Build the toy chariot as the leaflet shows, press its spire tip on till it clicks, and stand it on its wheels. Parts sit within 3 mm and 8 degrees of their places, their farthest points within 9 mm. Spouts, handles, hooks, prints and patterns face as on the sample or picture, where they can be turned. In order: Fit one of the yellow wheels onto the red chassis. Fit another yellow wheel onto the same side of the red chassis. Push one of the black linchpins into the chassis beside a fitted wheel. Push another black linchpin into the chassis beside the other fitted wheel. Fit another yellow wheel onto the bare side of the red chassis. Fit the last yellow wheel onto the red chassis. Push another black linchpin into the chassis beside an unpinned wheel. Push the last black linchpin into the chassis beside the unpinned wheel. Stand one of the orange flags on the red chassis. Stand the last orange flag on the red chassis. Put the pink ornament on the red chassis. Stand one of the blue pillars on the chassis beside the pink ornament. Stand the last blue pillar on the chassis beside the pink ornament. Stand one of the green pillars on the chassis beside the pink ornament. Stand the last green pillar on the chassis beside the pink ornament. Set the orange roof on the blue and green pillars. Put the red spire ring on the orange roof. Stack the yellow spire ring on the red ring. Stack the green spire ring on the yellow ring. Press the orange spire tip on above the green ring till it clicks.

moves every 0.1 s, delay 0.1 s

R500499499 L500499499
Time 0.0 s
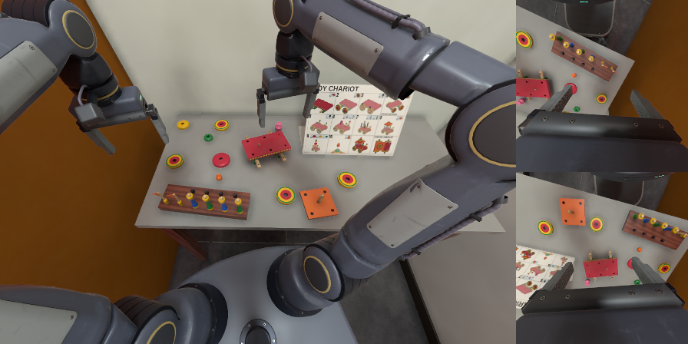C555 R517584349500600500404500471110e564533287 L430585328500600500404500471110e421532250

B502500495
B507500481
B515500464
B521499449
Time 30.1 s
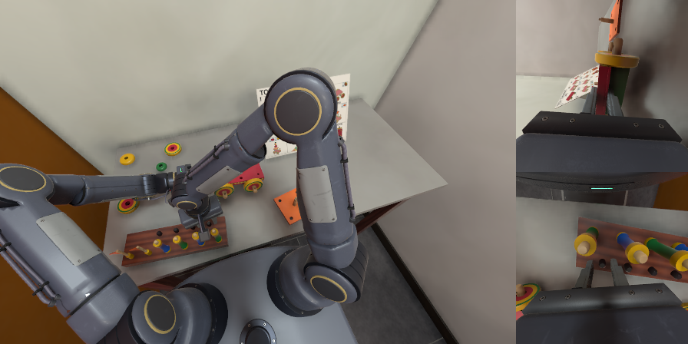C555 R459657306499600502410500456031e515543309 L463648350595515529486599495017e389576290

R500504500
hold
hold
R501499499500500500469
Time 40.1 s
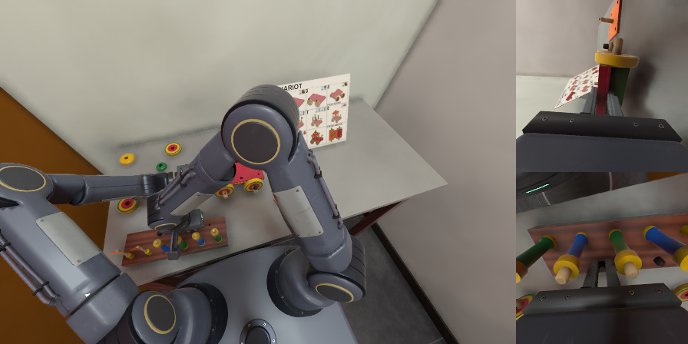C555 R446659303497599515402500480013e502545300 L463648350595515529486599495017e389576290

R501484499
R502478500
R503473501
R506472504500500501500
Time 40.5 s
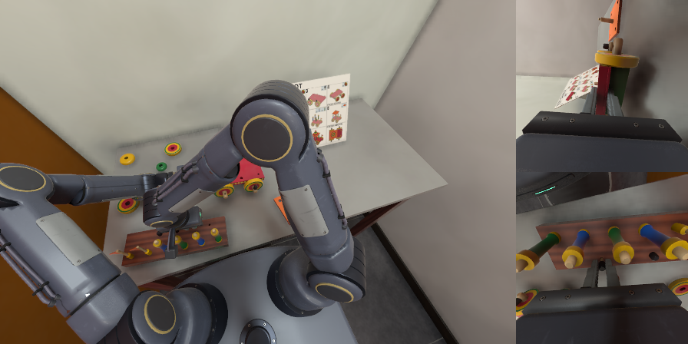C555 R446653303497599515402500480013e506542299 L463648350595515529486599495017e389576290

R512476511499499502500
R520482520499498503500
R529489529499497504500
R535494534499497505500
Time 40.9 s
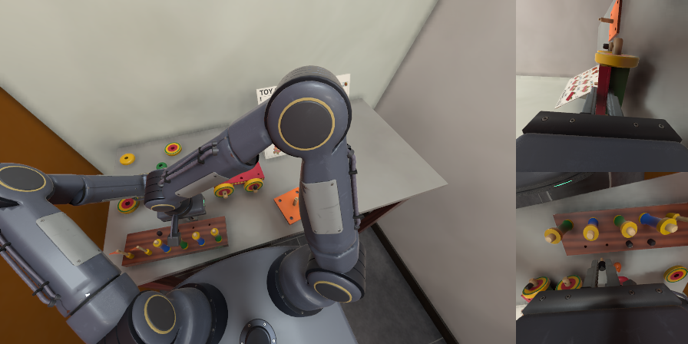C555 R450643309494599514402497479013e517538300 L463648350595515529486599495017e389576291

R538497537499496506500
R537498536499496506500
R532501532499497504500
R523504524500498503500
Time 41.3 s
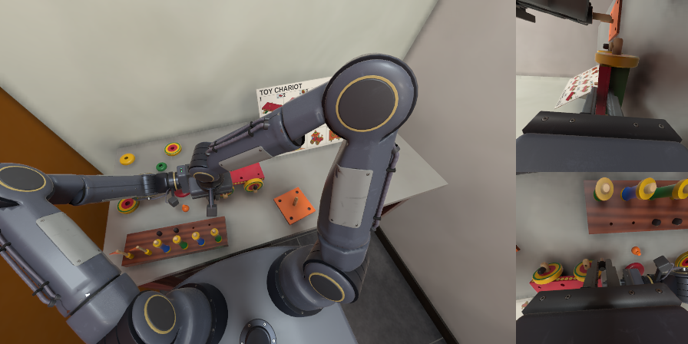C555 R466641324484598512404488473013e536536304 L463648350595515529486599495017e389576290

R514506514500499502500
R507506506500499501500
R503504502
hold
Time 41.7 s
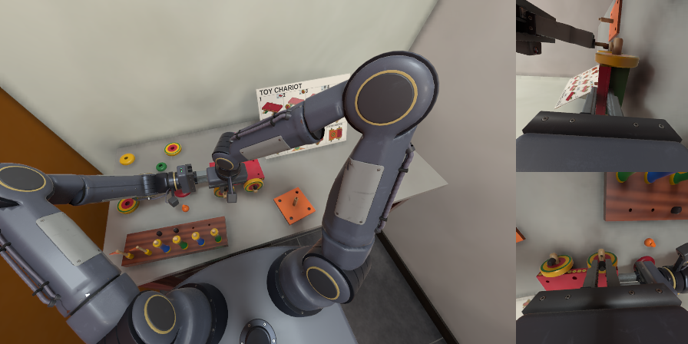C555 R472643331481598511405485471013e542537306 L463648350595515529486599495017e389576290

hold
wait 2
R500500499
R500502498
R499504498
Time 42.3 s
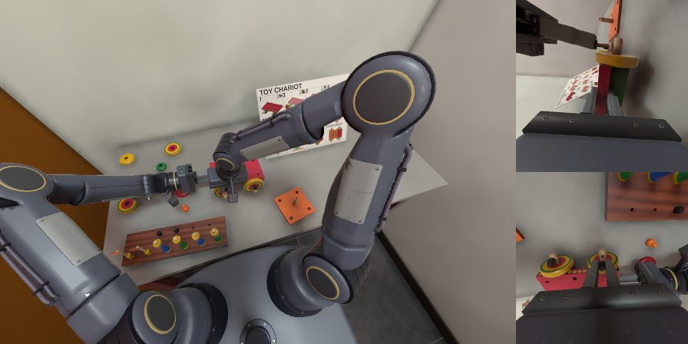C555 R472644331481598511406485471013e541537306 L463648350595515529486599495017e389576290

R499504498
R500504499
R500504499
R500505499
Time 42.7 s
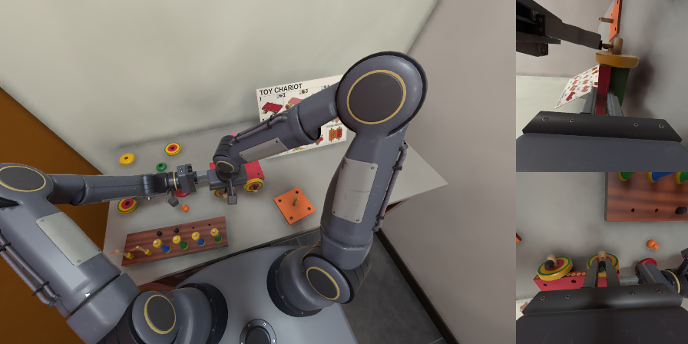C555 R472646331481598511406485471013e540537307 L463648350595515529486599495017e389576290

R500506499
R500506499
R500506499500500500500
R500507499
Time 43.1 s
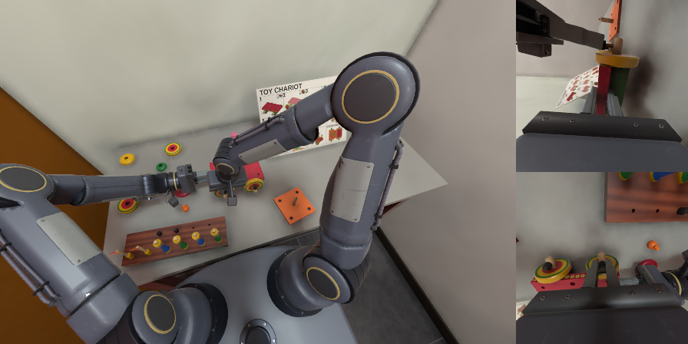C555 R471648331481598511406485471013e539538308 L463648350595514529486599496017e389577291

R500508499
R500508499
R500508499
R500507499
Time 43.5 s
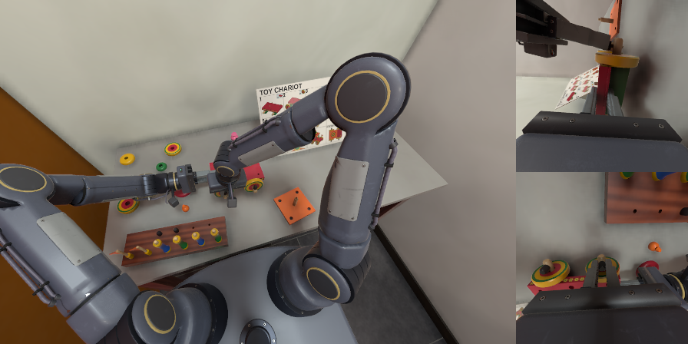C555 R471650331481598511406484471013e537538309 L463648350595514529486599496017e389577291

R500508499
hold
R501507499
hold
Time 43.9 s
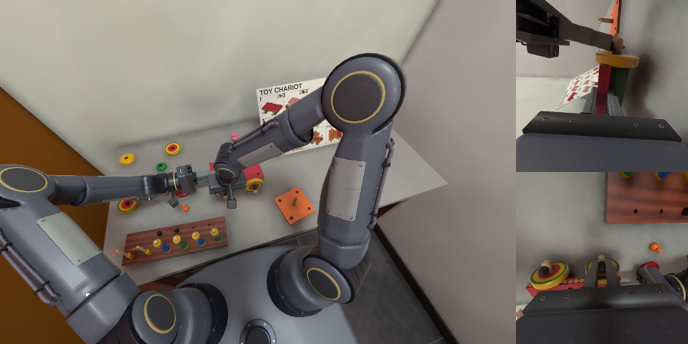C555 R471651331480597511406484471013e536539309 L462648350595513528487599498017e388577291

hold
R501503499499500499513
R501500499
R501499499499500500500
hold
R500499499
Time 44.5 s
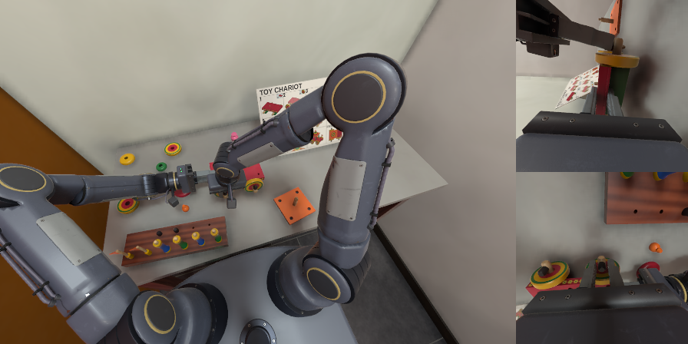C555 R471651331481598511406485471026e536539309 L463648350595515529486599495017e389576290

hold
R501495499
R503490498
R505482497
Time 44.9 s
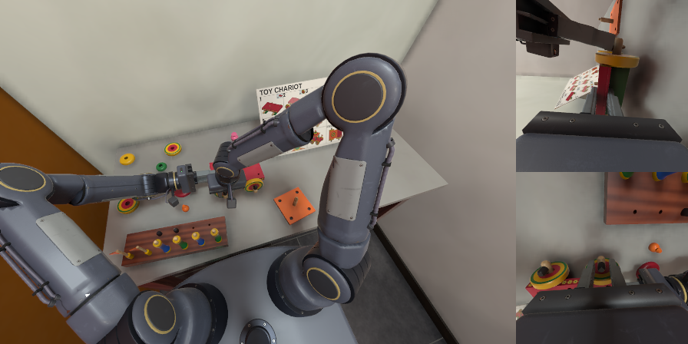C555 R471650331481598510406484471026e537538309 L463648350595515529486599495017e389576290

R506476497499500501540 L501499499500500500540
R510469502498500505540 L500499499500500500540
R514468507496499509540 L500499499501500499540
R520468514492499515540 L500499499501500499540
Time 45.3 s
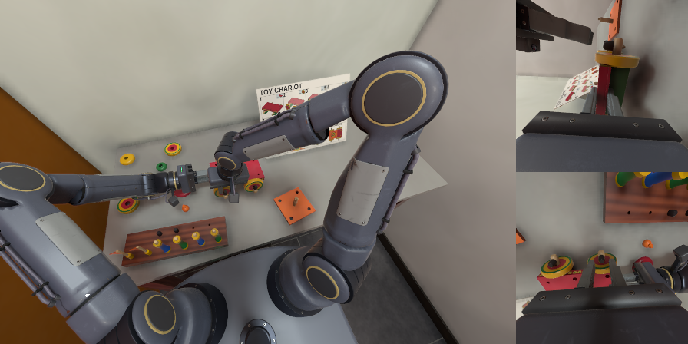C555 R474640331478597509406481471026e546536304 L463648350594516529485599495017e389576290

R524471522489499520540 L501499500500500500540
R526478527488499523540 L501499500500500500540
R527484530487498525529 L501499499500500500540
R528492531487498526500e532522521 L501499499500500500527
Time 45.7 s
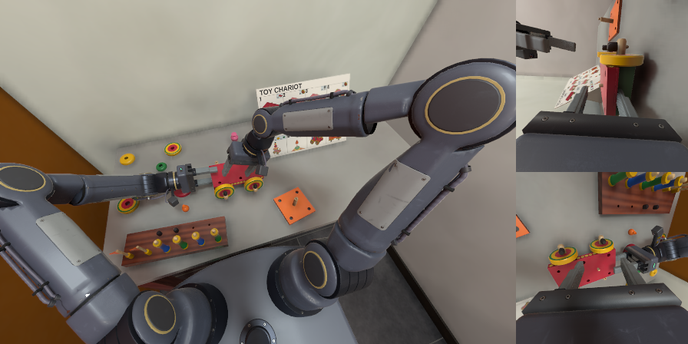C555 R483628339452588495416452475076e564537300 L462648350595516529485599495059e389576291

R531498534486499528500
R533506534486499529500
R532514534486499529500 L500500499
R526522529487499526500 L497500498
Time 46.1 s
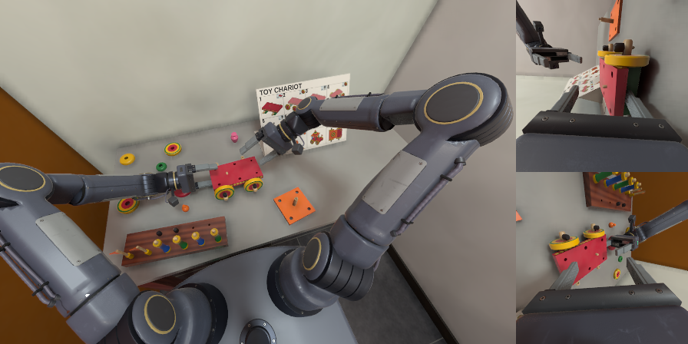C555 R496627354422559479443419487090e578550311 L463648350595516529485599495086e389576290

R517528521489499522500 L493500497
R507531512492499515500 L485498494502500502500
R499530505496500509500 L477495492504501504505
R494524500498500504500 L465491488507502510500
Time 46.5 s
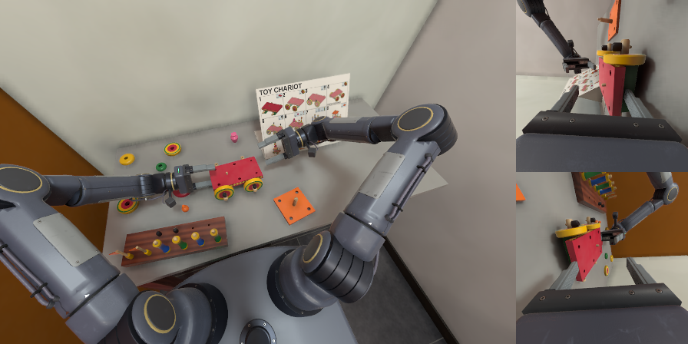C556 R503638364408526470472404501090e588575327 L459648349594516529484599496086e388575288

R493517498 L455488486511502516500
R495508498 L448486484515503522500
R498502498 L445487483517504525500
R500500499 L442489483518504527500
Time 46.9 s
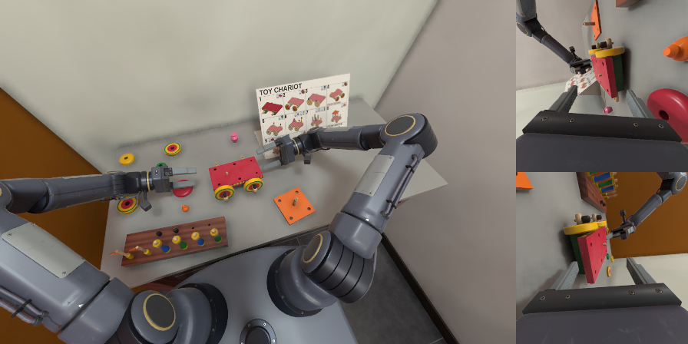C555 R501646364407522470476403503090e588582331 L441643344590533530463592512091e388563277

L438494483519504528500
L439502484519504528500
L438509484519504528500
L438516484519504528500e500494481
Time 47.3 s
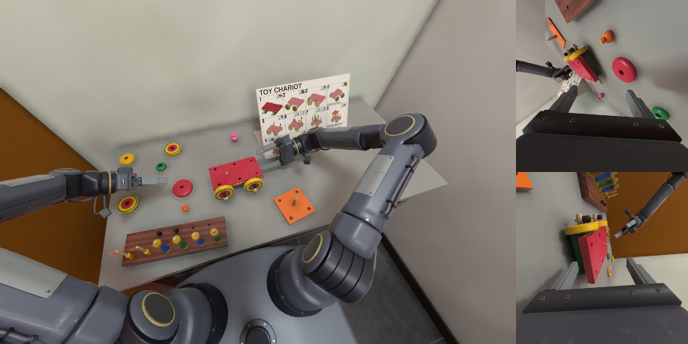C555 R501646364407522470476403503090e588582332 L415641337573557538431563537091e390552262

L441520485518503528500
L447524487517503526500
L456524489514503521500
L470520493510502515500
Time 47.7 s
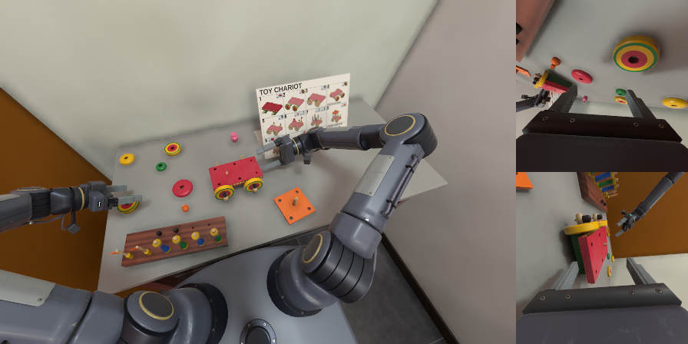C555 R501646364407522470476403503090e588582332 L389649331549570553417518552091e389551254

L483514495506501509500
L493508497503501504500
hold
L500500500
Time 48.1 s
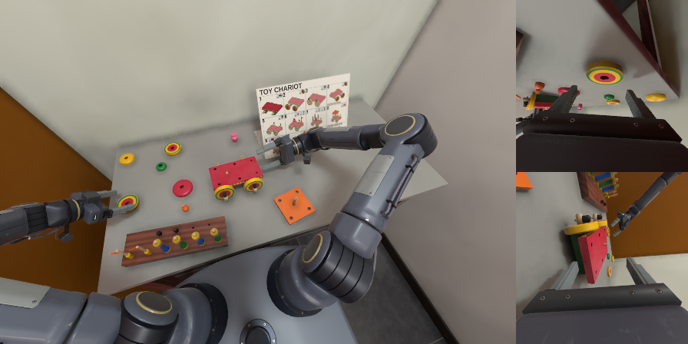C555 R501646364407522470476403503090e588582332 L380656329540570559417500556091e385555252

hold
hold
R499500499
R498502499500499500500
R496503498500498500500
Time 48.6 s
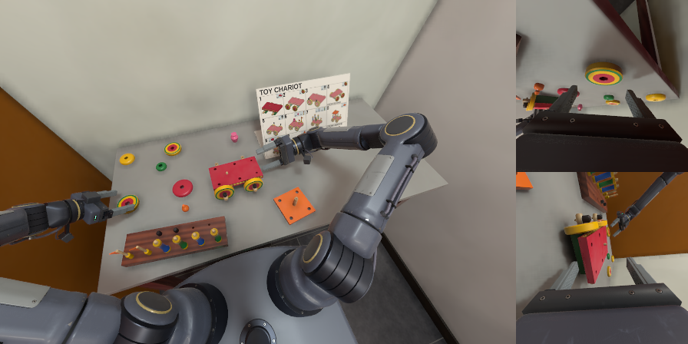C555 R501646364407522470476403503090e588582332 L380656329539570559417500556091e384555252

R494504498500498500500
R491503497500498500500
R490502496
R488501496
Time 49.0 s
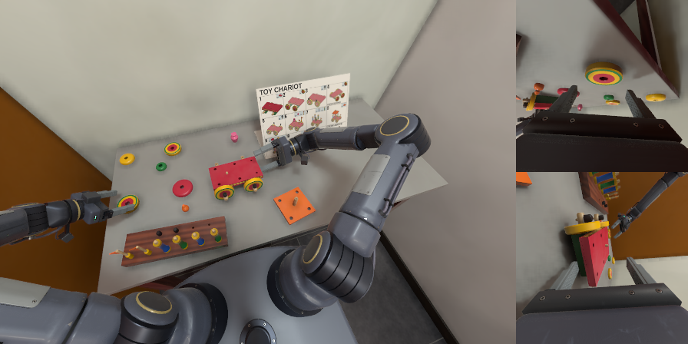C555 R499648364408522467476403502090e587584334 L380656329539570559417500556091e384555252

R488500495
R488499495
R490499495
R493499497
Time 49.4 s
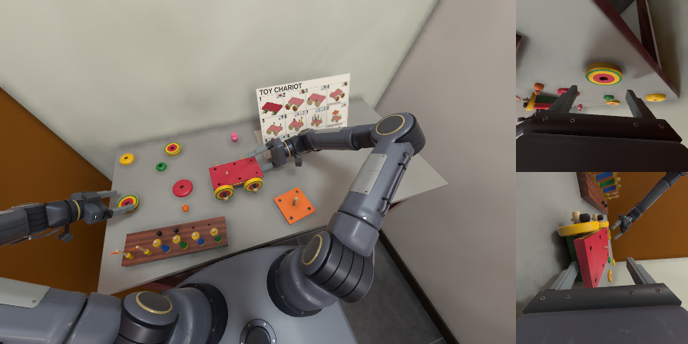C555 R493648362408522467476403502090e585584335 L380656329539570559417500556091e384555252

R496499498
hold
hold
R500500499500500500460
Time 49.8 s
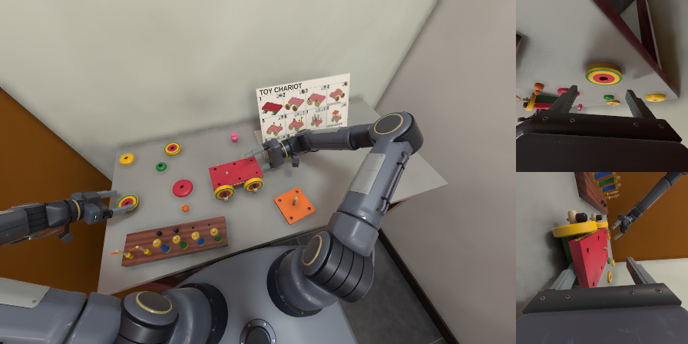C555 R491648361408522467476403502090e584584335 L380656329540570559417500556091e384555252

R500499499500500500460
R500499499500500500460
hold
R501499499500500500460
R501498499500500500460
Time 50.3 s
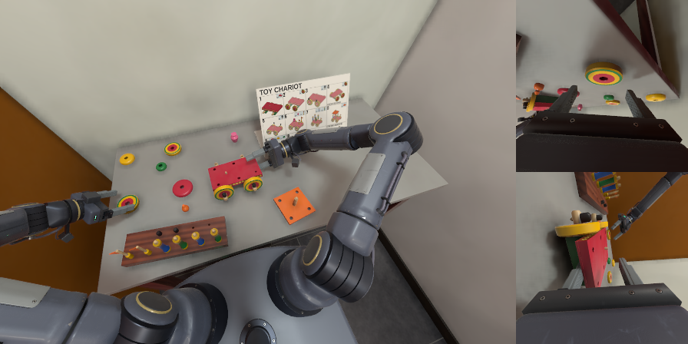C555 R491648361408522467476403502055e584584335 L380656329540570559417500556091e384555252

R501498499501500500460
R501499500501500500462
R501499500500500500500
hold
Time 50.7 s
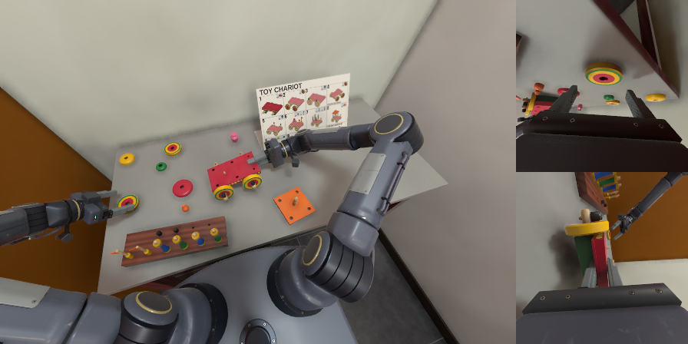C555 R491648361408522467476403501018e584584335 L380656329540570559417500556091e385555252

hold
hold
R501499499
R501498500
hold
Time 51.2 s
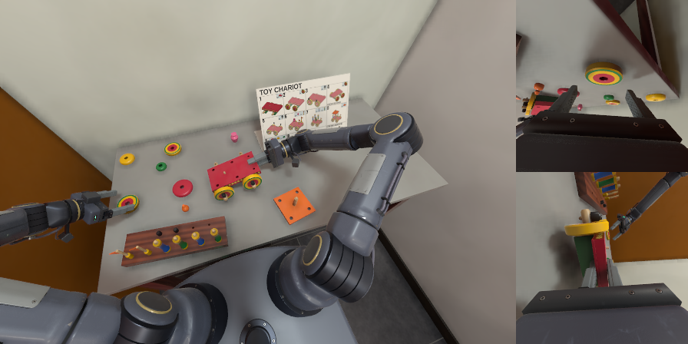C555 R491648361408522467477403501018e584585335 L380656329540570559417500556091e385555252

hold
R501499499
hold
hold
R501498500 L500501499
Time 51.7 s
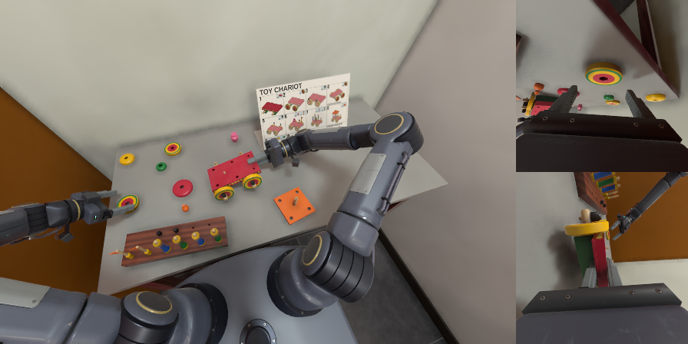C555 R491648361408522467476403501017e584584335 L380656329540570559417500556091e384555252

R501497500 L500504499
R501496499 L500508500
R501494498500500500500 L500512500
R500491496500498502500 L500513500500499501500
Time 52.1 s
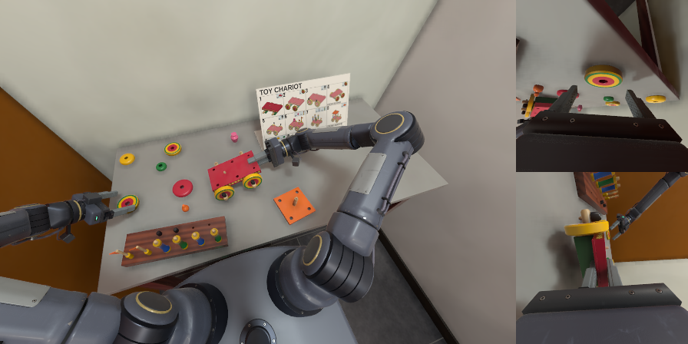C555 R491647361408523467475403501017e584583335 L380658329539571559417500556091e383556253

R498489494499497504500 L500511499
R497486491499495505500 L501507499500500500500
R497483488500493507500 L501503499
R496482484500492510500 L500501499
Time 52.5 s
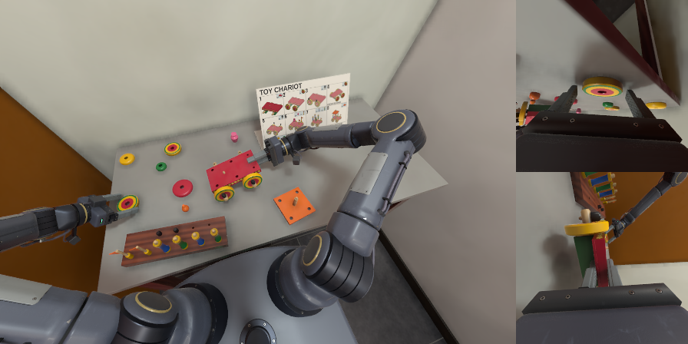C555 R491643359410521463477403500017e584582334 L380663329539571559417500555091e381559254

R495482481499491511500
R494482480499489510500
R494483481499489510500
R496486484499491509500
